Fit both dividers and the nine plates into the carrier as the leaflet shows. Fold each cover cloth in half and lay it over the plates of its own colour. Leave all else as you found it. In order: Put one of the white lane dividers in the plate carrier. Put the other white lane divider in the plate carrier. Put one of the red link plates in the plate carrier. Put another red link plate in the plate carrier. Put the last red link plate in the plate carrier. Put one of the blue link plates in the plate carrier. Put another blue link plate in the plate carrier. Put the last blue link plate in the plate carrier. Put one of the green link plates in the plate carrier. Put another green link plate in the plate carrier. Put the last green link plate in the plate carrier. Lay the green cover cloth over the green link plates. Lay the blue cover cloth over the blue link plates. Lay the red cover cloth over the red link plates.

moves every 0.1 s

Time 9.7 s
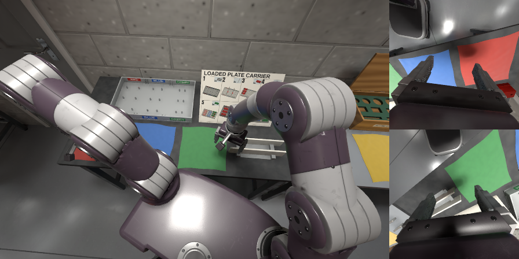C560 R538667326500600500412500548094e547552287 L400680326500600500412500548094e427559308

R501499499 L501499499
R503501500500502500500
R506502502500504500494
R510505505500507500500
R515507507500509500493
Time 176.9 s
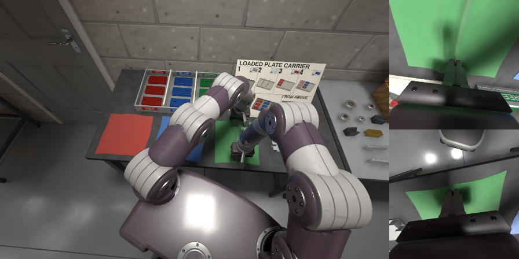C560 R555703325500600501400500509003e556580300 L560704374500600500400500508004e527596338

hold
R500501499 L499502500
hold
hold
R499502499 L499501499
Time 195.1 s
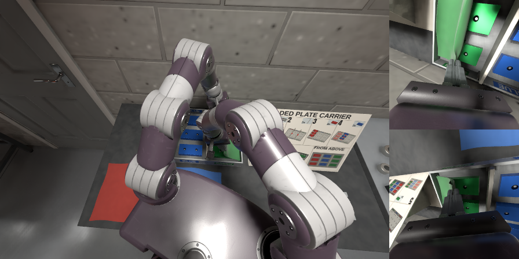C560 R536681328539592497408539507002e532572292 L541682378539592497408539507003e502571341

R490513499500500498500 L490513500501500498500
R490513499 L490513499
R491511499500500499500 L491511499500500499500
R492509499 L492509499500500499500
R494507500 L494506500
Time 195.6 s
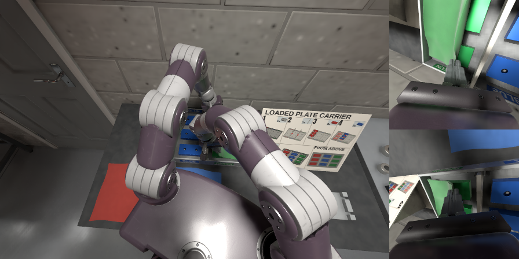C560 R531687329541591496409542507002e527579294 L536689378541591497409541507003e499576344

R496504499 L496504499
R498502499
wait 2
L500499499
hold
R499499499 L499499499
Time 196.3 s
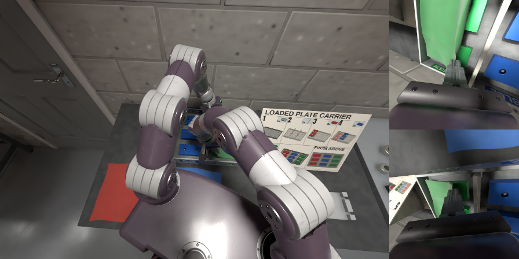C560 R530688329541591496409541507002e526580294 L535690378541591497409541507003e498577345

R498499499 L497499499
R496500499501500501500 L495500499500500501500
R495501499 L494501499
R494501499500500501500 L494501499500500501500
R494500499500500501500 L494500499500500502500
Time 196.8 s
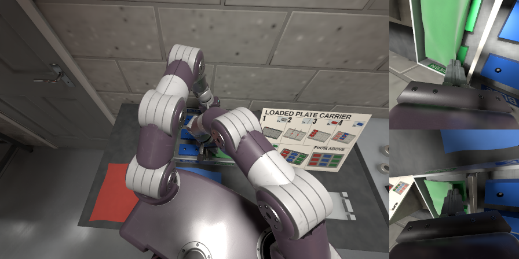C560 R528689329540592497409540507002e525581294 L533690378540592497409540507003e497577345

R495500499 L495500499
R497500499501500501500 L497500498
L498500498
R500499499500500501500
hold
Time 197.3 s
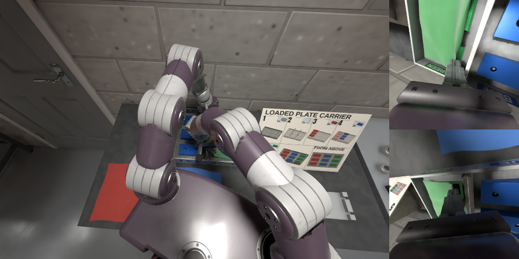C560 R526689329539592498408539507002e525581294 L531691378539592497408539507003e497577345

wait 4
R501499498 L501499498
hold
hold
hold
R500500499500500500514 L501499499500500500512
R500500499500500500513
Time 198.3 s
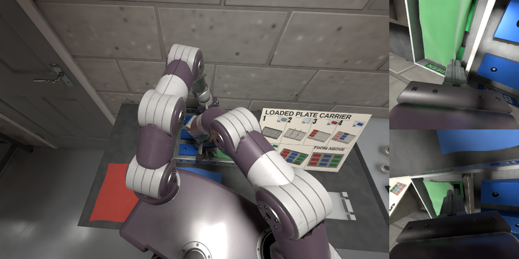C560 R526689329538592497408538507016e525581294 L531691378539592497408539507012e497577345

hold
hold
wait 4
R500496499 L499496499
R499493499 L498493499
R497490498 L497490499
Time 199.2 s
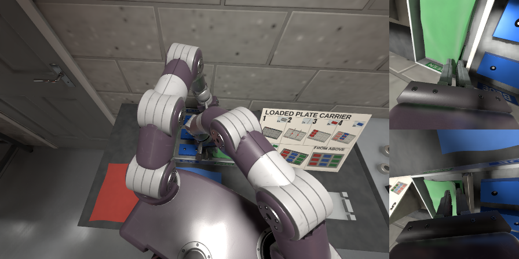C560 R526688329538592497408538507015e525580293 L531689378539592497408539507015e496576345

R495488498500500500503 L496488499501500501503
R494485499500500501500 L494485499501500502500
R494483500500500502508 L493482499500500503509
R493482500500500504500 L493481499500500504500
R492481500501500506510 L491480499501500506510
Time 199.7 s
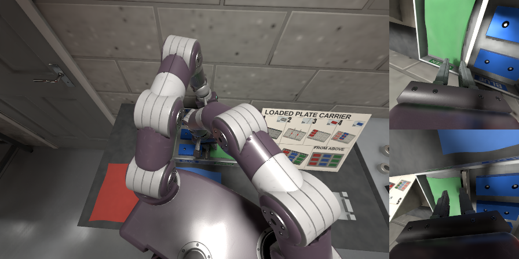C560 R522679329534594497406534507036e525574291 L527681378535594497407535508036e495570342

R492481499501500507500 L490480500501500508500
R492481499500500507506 L491481500501500508507
R495484499500500507500 L494484499500500508500
R496487500500500506504 L496486499500500507503
R497490499500501504500 L497490499500500505500
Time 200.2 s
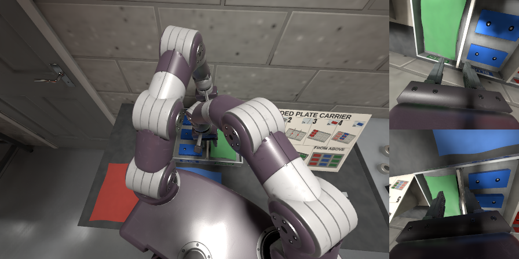C560 R519671330523597498403523507046e529566288 L524673379523597498403523508046e496562338

R497492499500501503500 L497493499500500503500
L498495499
R500498499
hold
hold
hold
